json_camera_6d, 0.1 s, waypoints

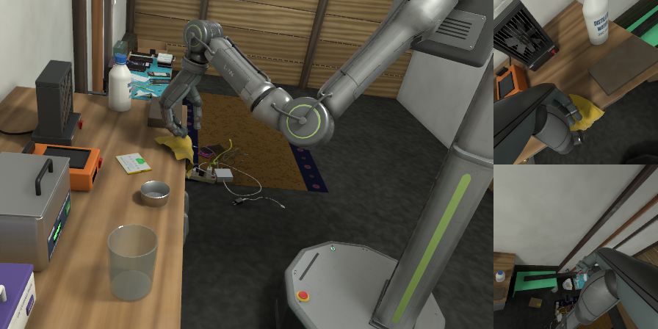R 112 -1037 1092, -16 85 50, -85 -37 36, 114, tips 18 -13 147, 25 124 148, 5 125 149, -15 125 145, -33 123 122. L -152 -102 1136, 27 81 52, 96 -28 -6, 18, tips 17 -38 147, 26 -74 150, 5 -72 149, -15 -73 145, -33 -76 130. Camera 1365, 17 -85 -50
{"right": {"position": [0.112, -1.037, 1.092], "rotation": [-0.492, 0.366, -0.790, -0.855, -0.374, 0.359], "gripper": 0.114, "thumb": [0.018, -0.013, 0.147], "index": [0.025, 0.124, 0.148], "middle": [0.005, 0.125, 0.149], "ring": [-0.015, 0.125, 0.145], "little": [-0.033, 0.123, 0.122]}, "left": {"position": [-0.152, -0.102, 1.136], "rotation": [-0.100, -0.518, 0.850, 0.957, -0.285, -0.061], "gripper": 0.018, "thumb": [0.017, -0.038, 0.147], "index": [0.026, -0.074, 0.150], "middle": [0.005, -0.072, 0.149], "ring": [-0.015, -0.073, 0.145], "little": [-0.033, -0.076, 0.130]}}

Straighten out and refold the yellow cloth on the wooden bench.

{"right": {"position": [0.112, -1.036, 1.093], "rotation": [-0.492, 0.364, -0.791, -0.855, -0.376, 0.358], "gripper": 0.114, "thumb": [0.018, -0.013, 0.147], "index": [0.025, 0.124, 0.148], "middle": [0.005, 0.125, 0.149], "ring": [-0.015, 0.125, 0.145], "little": [-0.033, 0.123, 0.122]}, "left": {"position": [-0.185, -0.108, 1.132], "rotation": [-0.100, -0.517, 0.850, 0.994, -0.091, 0.061], "gripper": 0.017, "thumb": [0.018, -0.038, 0.147], "index": [0.026, -0.074, 0.150], "middle": [0.005, -0.072, 0.149], "ring": [-0.015, -0.074, 0.145], "little": [-0.033, -0.076, 0.130]}}
